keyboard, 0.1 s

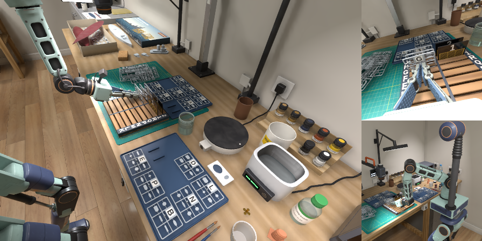R -193 502 703, 77 46 44, 52 -4 -85, 3. Base. Camera 1338, 4 68 73, 100 -6 0

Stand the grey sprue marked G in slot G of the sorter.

> d1 f2 s1 i1 x3
